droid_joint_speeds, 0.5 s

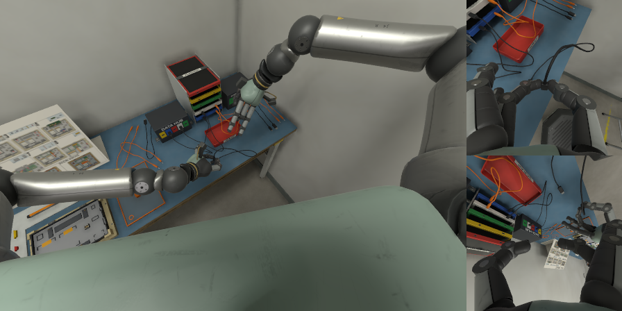R joints 96 48 -101 106 -52 12 -18, 558 -100 285, 12 52 -84, -98 19 -2, 40, tips 0 -30 129, 23 98 133, 0 28 131, -23 101 130. L joints 62 45 -111 126 2 -48 164, 448 6 142, 55 -50 -67, -67 -74 0, 5, tips 0 13 142, 23 -78 145, 0 -10 144, -23 -78 145. Torso joints 887. Base. Camera 119 -13 755, 47 -9 -88, -19 -98 0

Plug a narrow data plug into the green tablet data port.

[0.12, -0.05, 0.02, -0.33, -0.14, 0.26, -0.19, 0.69, 0.000, 0.000, 0.000, 0.000, 0.002, -0.002, 0.000, 0.000, 0.000, 0.000, -0.001, -0.001, 0.00, 0.00, 0.00, 0.00, 0.00, 0.00, 0.00, 1.00, 0.000, 0.000, 0.000, 0.000, 0.000, 0.000, 0.000, 0.000, 0.000, 0.000, 0.000, 0.000, 0.000, 0.000, 0.000, 0.000]
